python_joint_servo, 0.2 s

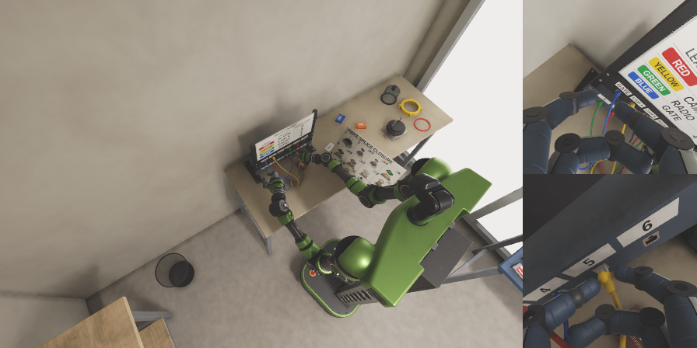R joints 7 13 71 72 -35 60, 732 -241 916, 74 -9 -67, -45 -81 -38, 0, tips 0 -18 141, 12 13 143, -12 -22 98. L joints -3 5 115 -123 52 -87, 661 94 1151, 81 -21 -55, 14 -83 53, 0, tips 0 13 146, 12 -21 146, -12 22 97. Torso joints 728. Base. Camera 146 537 2552, 35 -27 -89, -68 -73 -5
right.servo_j([0.123, 0.224, 1.243, 1.249, -0.615, 1.052])
right.gripper.move(0.000)
right.move_thumb(0.000, -0.018, 0.141)
right.move_index(0.012, 0.013, 0.143)
right.move_middle(-0.012, -0.022, 0.098)
left.servo_j([-0.051, 0.089, 2.000, -2.152, 0.911, -1.520])
left.gripper.move(0.000)
left.move_thumb(0.000, 0.013, 0.146)
left.move_index(0.012, -0.021, 0.146)
left.move_middle(-0.012, 0.022, 0.097)
torso.move(0.728)
base.move(0.000, 0.000, 0.000)

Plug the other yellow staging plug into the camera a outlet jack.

right.servo_j([0.124, 0.218, 1.252, 1.246, -0.617, 1.058])
right.move_thumb(0.000, -0.014, 0.140)
right.move_index(0.012, 0.015, 0.144)
right.move_middle(-0.012, -0.022, 0.097)
left.servo_j([-0.052, 0.089, 2.000, -2.152, 0.911, -1.520])
left.move_index(0.012, -0.022, 0.146)
